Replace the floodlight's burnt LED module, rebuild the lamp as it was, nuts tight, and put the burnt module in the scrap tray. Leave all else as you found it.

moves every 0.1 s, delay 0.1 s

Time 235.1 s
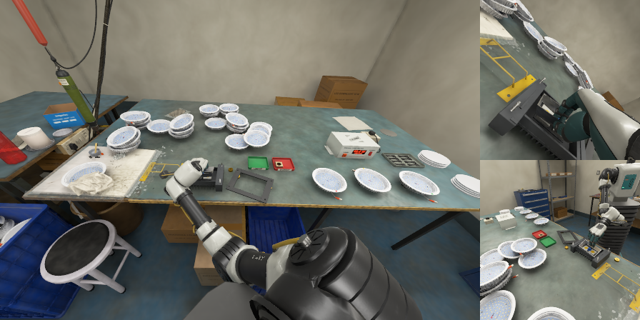C541 R457643386508596526490475596000t514540623i523553625m505552625r490543555l478542551e501627288 E455538

R503498499
R503498499501501502500
R502500498500501504500
R502501497500502506500
R502502497500502506500
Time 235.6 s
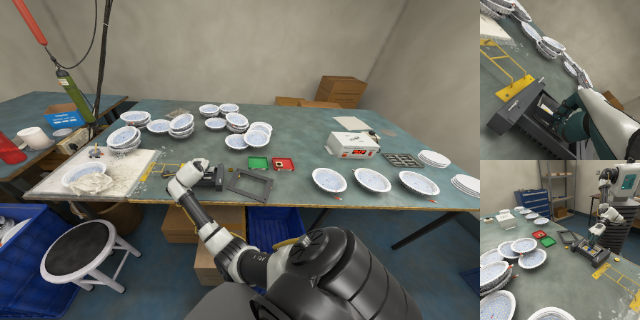C541 R458643386504596526493474596000t514540623i523553625m505552625r490543555l478542551e503628288 E455538

R501502497500501505500
R500500497
R500500497
R500500496
hold
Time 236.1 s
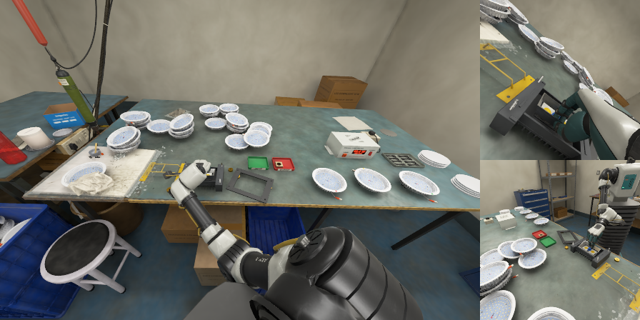C541 R459645385500596526495474596000t514540623i523553625m505552625r490543555l478542551e505629287 E455538

R500499497
R500498498
hold
hold
R500497498494501500500t500505499i500497499m500497499
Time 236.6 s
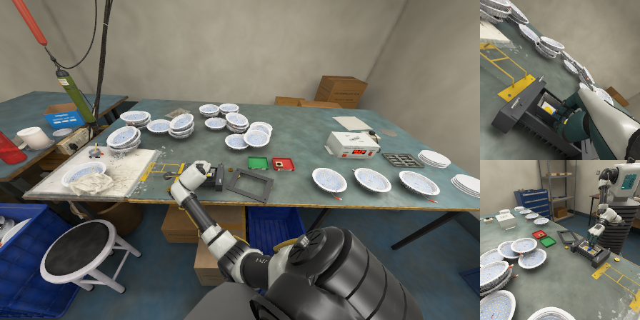C541 R459645385500596526495474596000t514540623i523553625m505552625r490543555l478542551e505629286 E455538

R500497497488502500500t501500500i500499500m500499500
R500496497484502500500t500498500i500502500m500502500
R500497496483502500500t500496500i500504500m500504500
R500497496483502500500t500490500i500510499m500511499r500499502l500499501
R500497496483502500500t500486501i500510499m500511499r500498506l501498505
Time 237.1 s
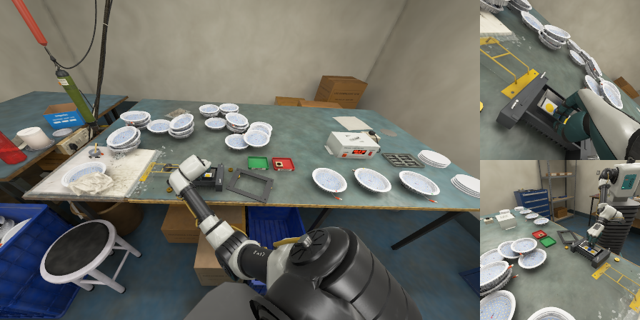C541 R458645383500600502498498600003t515540622i523558625m506558626r490543556l478542551e501624295 E455538

R500497496483502500500t500483502r500499504l500499503
R500498496484502499500t500482503i500502500m501502500r500497504l501498505
R500497498490501499500t500498501r500499505l500500503
Rt500504501i501499501
Rt500506500l500500502
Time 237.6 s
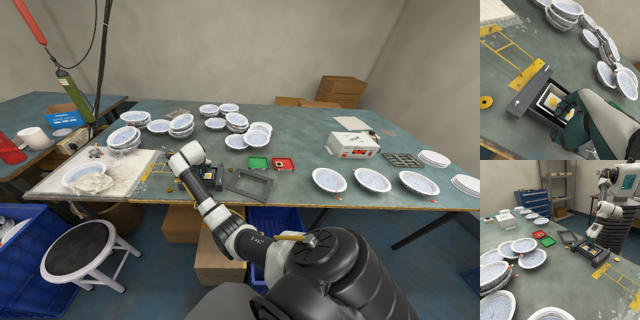C541 R458644381500598481501519598024t515526625i523564625m507565625r490540564l478540557e499619302 E455538

Rt500504500r500500502
hold
R501493500r500500501l501500501
R503484502
R507479503503500500500l500499501
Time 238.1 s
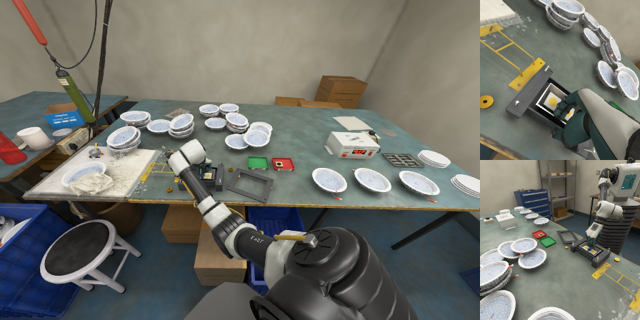C541 R459642382500598481501519598020t515529625i524564626m507565625r490540566l479540559e499618303 E455538

R514482502507500500500l500499501
R521486501511500500500
R525488501513500500500
R522490500511500500500
R514494500507500500500
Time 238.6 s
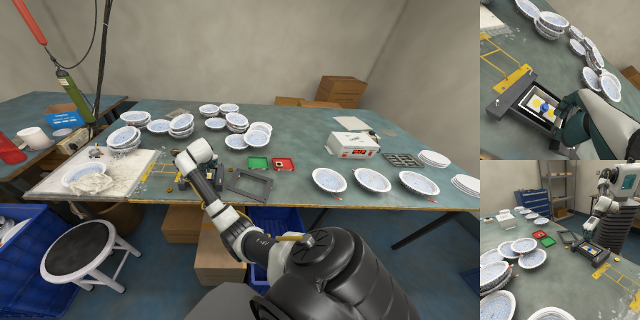C541 R468635384500600497501503600020t515529625i524564626m507565625r490540566l479539560e507623301 E455538

R506496500
hold
hold
R500498498
hold
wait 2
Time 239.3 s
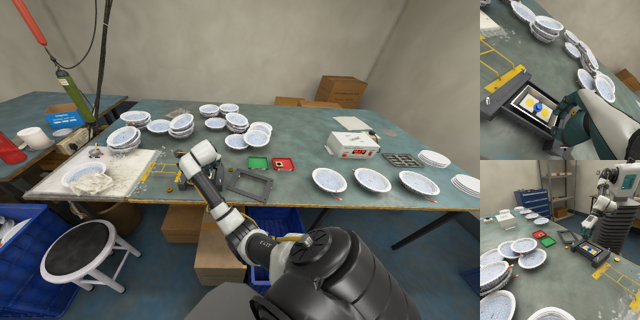C541 R470635384500600500500500600020t515529625i524564626m507565625r490540566l479539560e509624300 E455538

B502502498
B506509493
B513518486
B521528478
B528537471
B534544464
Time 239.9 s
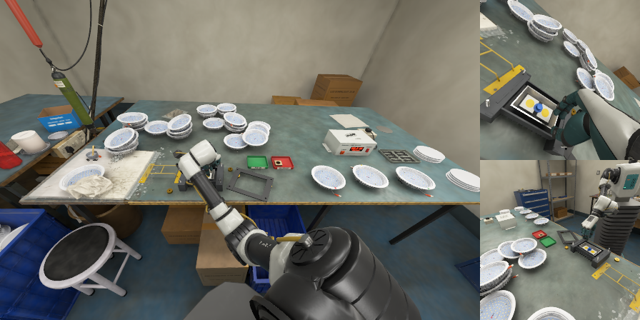C541 R469634384500600500500500600020t515529625i524564626m507565625r490540566l479539560e505624299 E455538

B538549460
B541553457
B543555455
B543555455
B542553456
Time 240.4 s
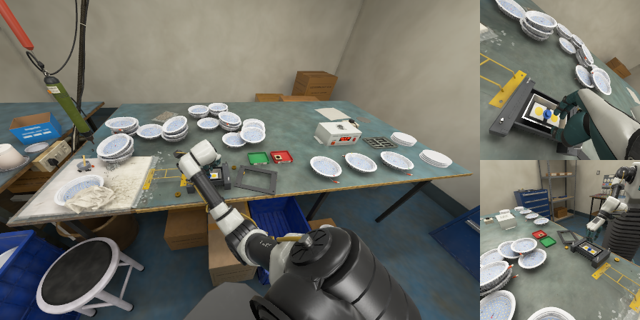C541 R470635384500600500500500600020t515529625i524564626m507565625r490540566l479539560e506624300 E455538

B538549460
B534544464
B529538469
B522529477
B515520484
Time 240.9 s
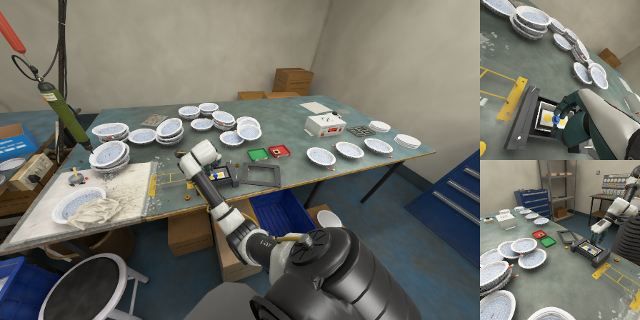C541 R471635384500600500501500600020t515529625i524564626m507565625r490540566l479539560e510624301 E455538

B507510492
hold
hold
hold
hold
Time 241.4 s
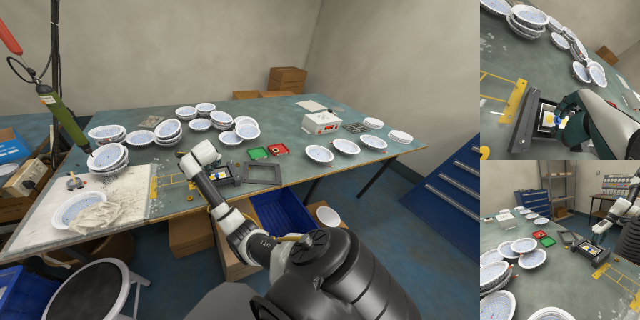C541 R470635384500600500501500600020t515529625i524564626m507565625r490540566l479539560e509624300 E455538

hold
hold
hold
hold
hold
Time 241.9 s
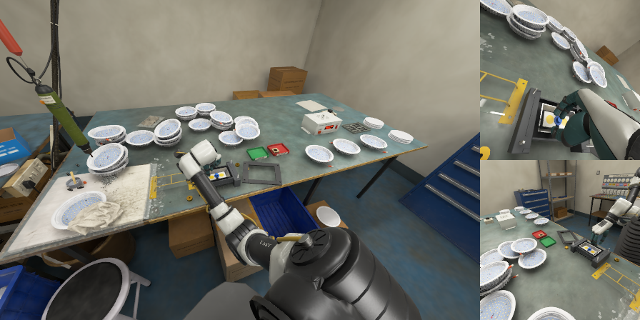C541 R470635384500600500500500600020t515529625i524564626m507565625r490540566l479539560e509624300 E455538

Rt500496501i500506501m500501501
Rt500479502i501525500m500515502r500500504l500500502
Rt498457497i499547492m499539497r497515535l500501519
Rt499446486i498552484m498552489r496553548l496527543
Rt500454480i496541482m497549482r496585532l490569535
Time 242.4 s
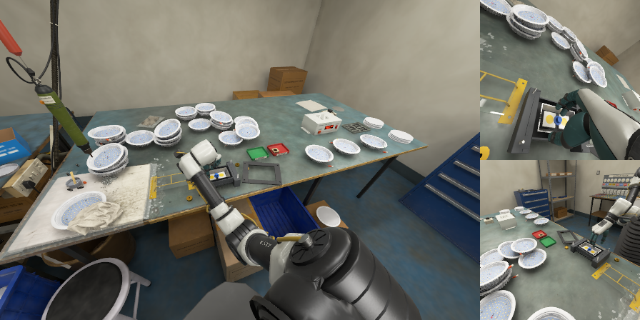C541 R470635384500600500501500600079t514500626i524599623m506590626r489543588l479538572e509624300 E455538

Ri497522487m498530485r497575505l488580506
Rt501489491i499509494r502542490l494559481
Rt501497497r502515492l500525481
R499498499t501502501i500497503m500498502r502501501l503505496
R490500499500498501500t500505504i500494505m500495504r500496504
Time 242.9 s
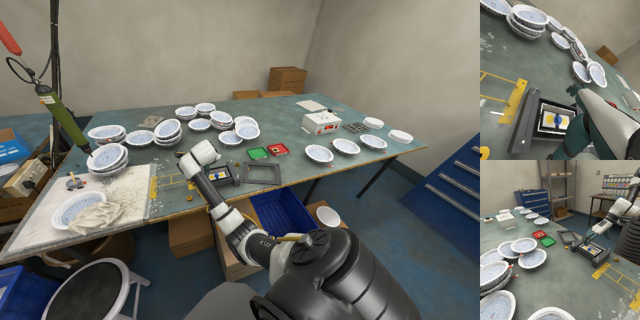C541 R470635384500600500500500600096t515464607i521630607m504630609r487629605l469623586e509624300 E455538

R477503499500496501500t500504504m500495504
R462506500500493502500t500504504m500497503
R452508500500490503500t500501500i500498501m500499500l500499501
R446509500500489504500t500499498i500499500m500499500
R445509500500489504500t500500499i500499500
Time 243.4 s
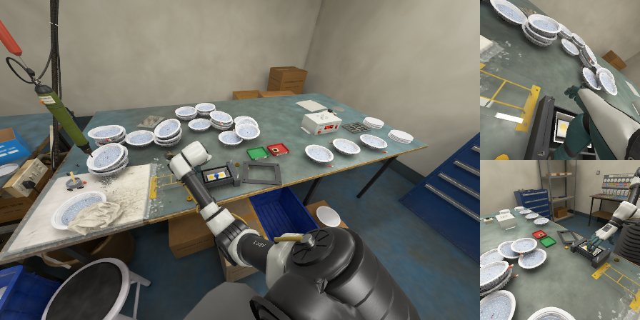C541 R451639385497600499487501599096t515468610i521623612m504624613r487625610l471620589e497620299 E455538

R444509501500489504500t500504502i500498501m500498501
R445510501500489504500t500508506i500495503m500497502
R451509501500490504500t500509506i500495503
R459507500500492503500i500496502m500498501
R472504499500494502500t500495497i500505497m500503499
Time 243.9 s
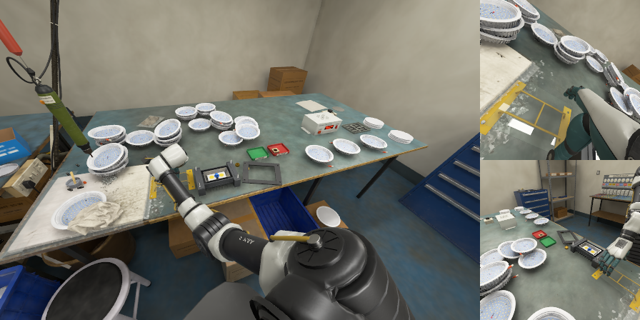C541 R427644386492600497471501596096t515476616i521618615m504621614r487625610l471620589e484610300 E455538

R484501499i500506497m500503499
R493499499
hold
hold
Rt500499500
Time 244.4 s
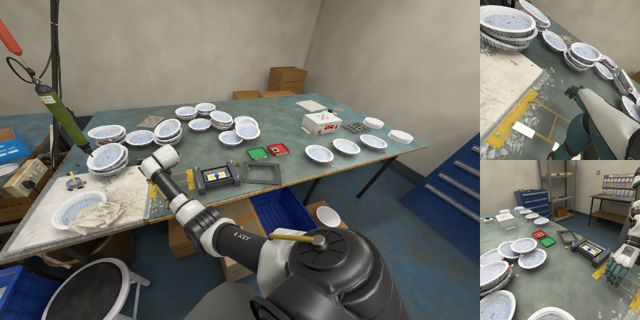C541 R421645386491599496467500595096t515470612i521624612m504624614r487625610l471620589e482608301 E455538

hold
hold
hold
R501505500500500501500
R501512500
R502516499
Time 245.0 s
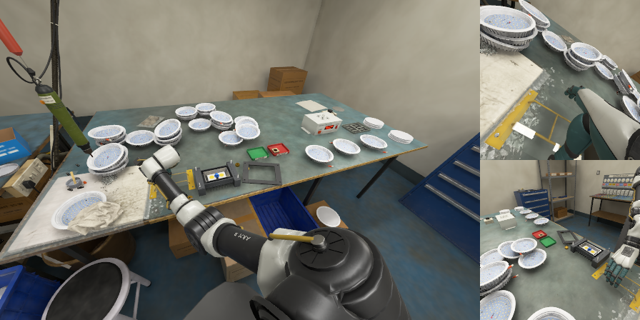C541 R421648386490599496467500595096t515469612i521624612m504624614r487625610l471620589e482608301 E455538

R501513499
R500512499
R500511499
R500506499
hold
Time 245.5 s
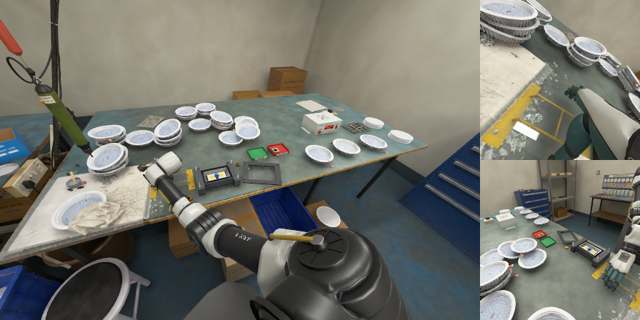C541 R421654386490599496467500595096t515469612i521624612m504624614r487625610l471620589e483609301 E455538

hold
R500498498t500505503i500494505m500494505r500494505l501496504
Rt500511507i500488508m500488508r500488509l501490509
Rt500511507i500487509m500488509r500488508l501490509
Rt500502502i500497502m500501499r500495503l501495504
Rt500504501i500497500m500504496r500499500
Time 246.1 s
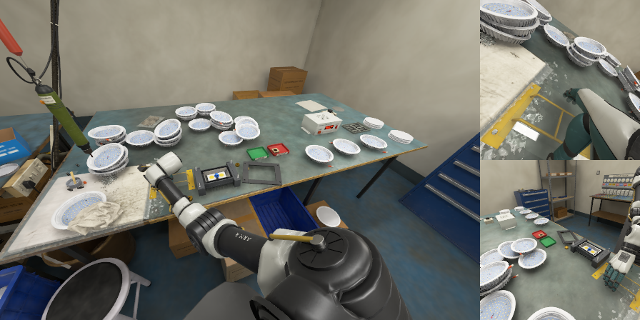C541 R421654386490599497467500595096t515472615i521618618m504615621r487616617l472611598e483609301 E455538

Rt500506502m500503496l500501499
Rt499511504i500492503m500496502r501499500l500497502
Ri500491505m500495503r501497501
Rt498508503i500489505
Rt498508503i499488505m500497501r500496502l500499501
Rt498510504i499487506m500497501
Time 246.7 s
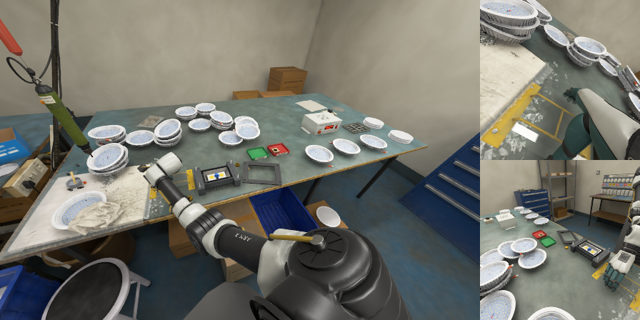C541 R421654386490599497467500595096t516477617i521618617m504616620r488617616l472609599e483609301 E455538

Rr500496502
R501492499t498511504i500486506m500496501r500495502
R504479499
R512465501t498513504i500485505r501495502l500499501
R525456502
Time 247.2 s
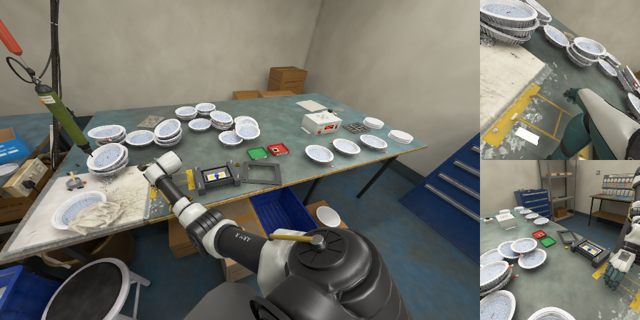C541 R423648386490599496467500595096t515478617i521618617m504615620r487617616l472609599e484610301 E455538

R539458503t498515505i499485506m500495501
R548466504500499501500
R554475505
R557481505500499501500
R559486505500500501500
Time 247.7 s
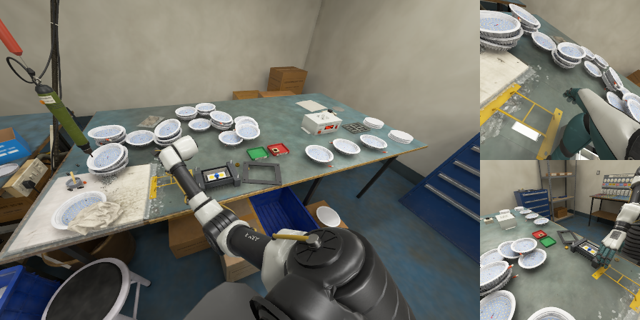C541 R446633388488599497467499594096t515478617i521618617m504615620r488617616l472608600e500617305 E455538

R559492505500500502500
R557500505
R554510505i500484506m501495501r500495502l500498501
R542520503
R527528502
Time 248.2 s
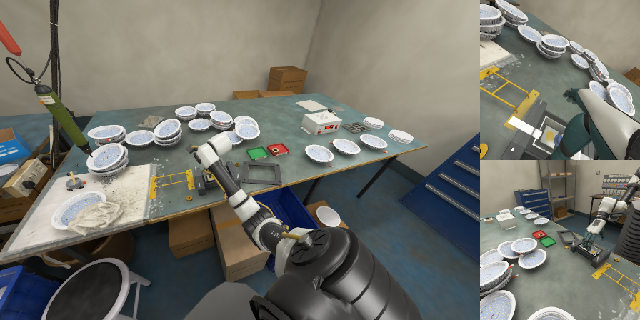C541 R471634391487599497466498594096t515478617i521618617m504615620r487617616l472608600e530621309 E455538

R513527500
R504517499
R501507499t497514504
R500501499
hold
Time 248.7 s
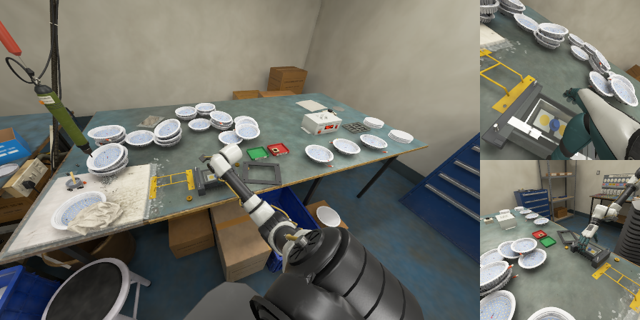C541 R476644391486599497467499594096t515478617i521618617m504615620r487617616l472608600e535622307 E455538

hold
hold
Rt497513504l499498502
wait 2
R501502498501499500500
R501506497
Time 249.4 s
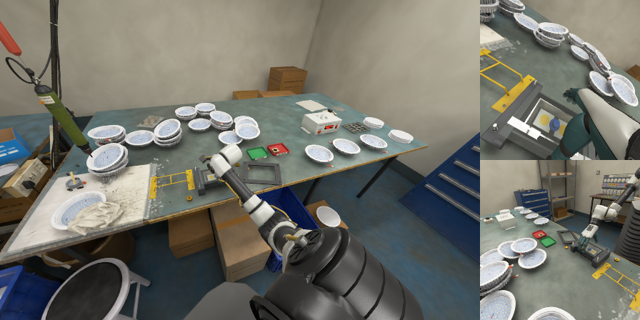C541 R476645392486599497466498594096t515478617i521618617m504615620r487617616l472607600e535623307 E455538

R502509497t497512504r501494502l500498501
R501508498500499500500
R500505499
R500503499t498510504i499488505m500496501r500496501
Rt498503501i500496502m500499500r500499500l500499500
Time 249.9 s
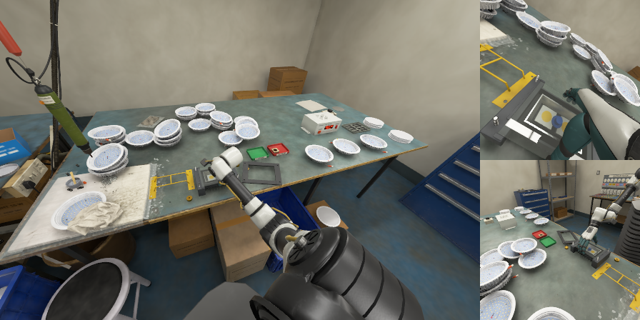C541 R477648391487599497465498594096t516477617i521618617m504615620r487616616l472607600e535623306 E455538

Rt499499499i500501499m500501499r500501499l500501499
Rt501497499i500503498m500503498r500503498l500503498
Rt498495497i500504496m500505496r500505497l500504497
Rt499492494i500507494m500509493r500507494l498513488
Rt498493493m500509493r500507494l498513488
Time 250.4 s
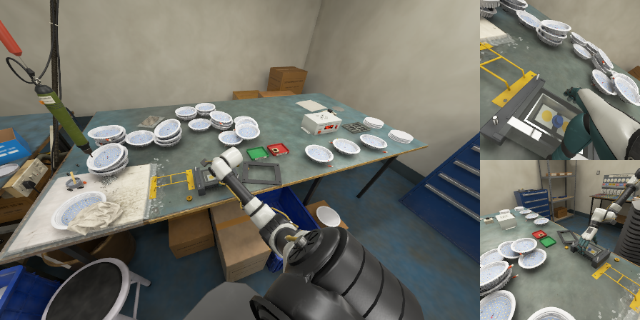C541 R477649391487599497465498594096t515471614i521623613m504621615r487622612l472614595e535623305 E455538

Rt499497497i500502498m500505497r500504496
Rm500501500r500501499l500502498
Ri500498501l500499502
Rt500501501
Rl500499501
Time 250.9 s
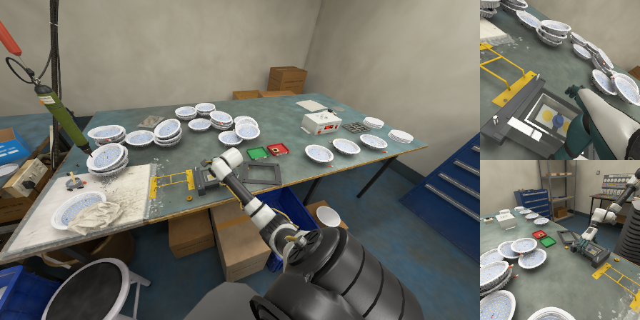C541 R477649391487599497465498594096t514468611i521625611m504625613r487626609l471621588e535624305 E455538

hold
hold
R499489499
R499480499
R499475499500501499500
R499479499500501497500
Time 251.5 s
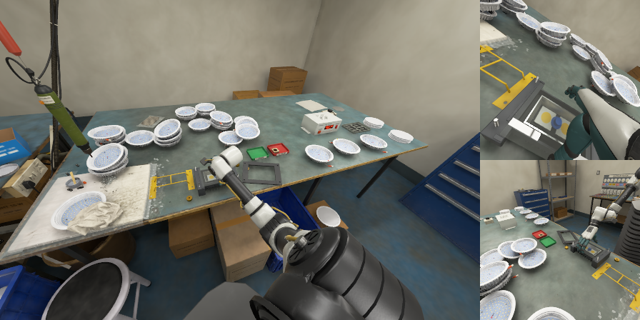C541 R477645391487599497465498594096t515469612i521625611m504625613r487625609l471620590e535622307 E455538

R499485499500501497500
R499490499
hold
hold
hold
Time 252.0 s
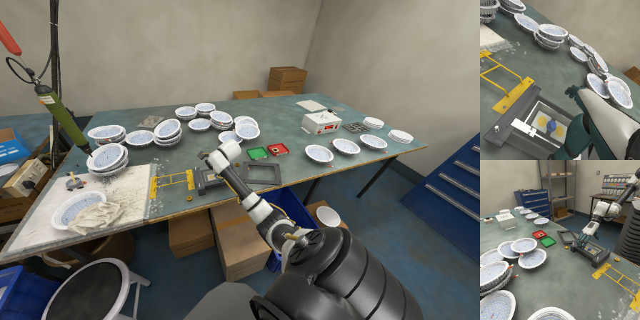C541 R477640391490599497466499594096t515469612i521625611m504625613r487625609l471620590e533622308 E455538

hold
hold
R500496498
R500495498
R500495499
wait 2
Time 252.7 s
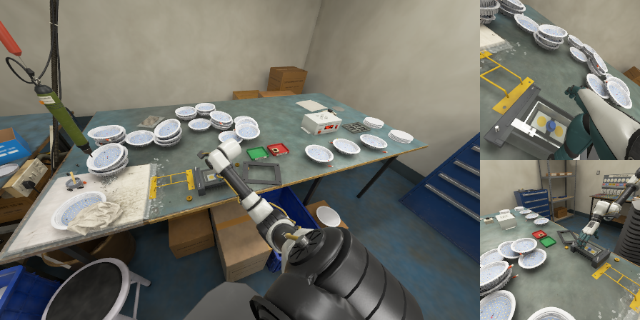C541 R477639391490599497466499594096t515469612i521625611m504625613r487625609l471620590e533621309 E455538

hold
Ri500499501
Rt500504503i501495505m500497502r500491504l500500499
Rt501510507i502488509m501491507r500455507l501480513
Rt501515509i502483511m502485510r502423483l505443512
Rt500515508i502486508m502485510r502429460l507424485
Rt501510505m501489506r505462453l507443457
Rr503491476l506475460
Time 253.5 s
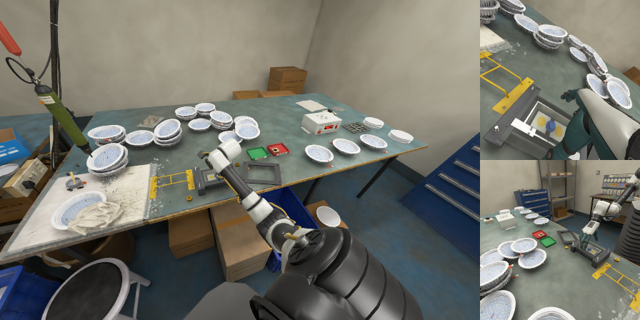C541 R477639391490599497466499594096t515485621i524608623m506610624r490544585l475550593e533621309 E455538

Rt500502501r500498493l502496482
Rr500500496l501500494
hold
Rr500500498l501500498
R501492499r500500499l500500499
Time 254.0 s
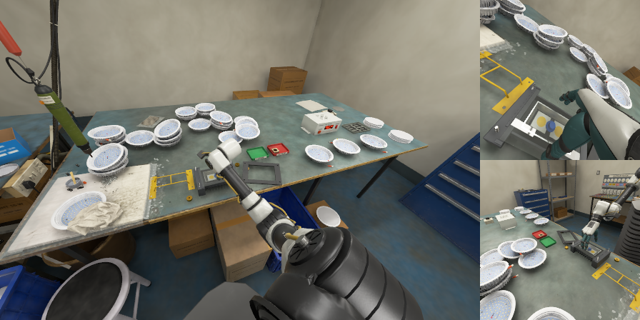C541 R477639391490599497466499594096t515488623i524606624m506606625r490540567l479539561e533621309 E455538

R504482500r500500499
R512476503
R523477507
R529483509502502500500t500511501i500484501m500487500
R528490509505505500500
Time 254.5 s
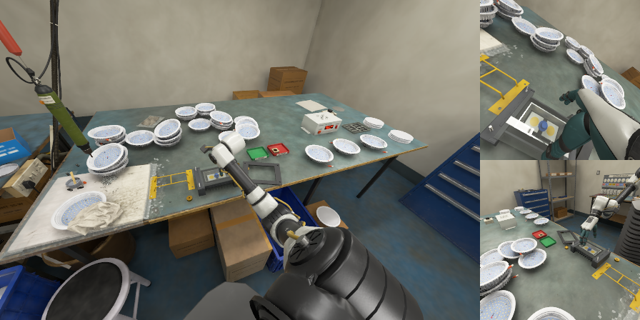C541 R483631394490599497466499594096t515488623i524606624m506606625r490540566l479539560e543616314 E455538

R526497507509507499500t500513501i500486501m500488500
R527500507513509499500t500512500i500488500m500488500
R532502507515510499500t500512500i500487500m500488500
R537505510515510500500t500512500i500489500m500488500
R542508512514509500500t500511500i500488500m500488500
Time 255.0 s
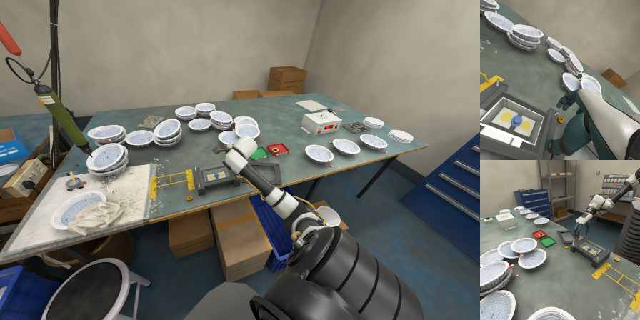C541 R498631399492598518480481596058t515509624i524580625m506584625r490540566l479539560e561613309 E455538

R545511513514509500500t500511500i500489500m500488500
R544511513514510499500t500509500i500495500m500488500
R540510512514510499500t500509500i500496500m501495500
R535509510514511499500t500503500m501496500
R530509508514510500500t500504500
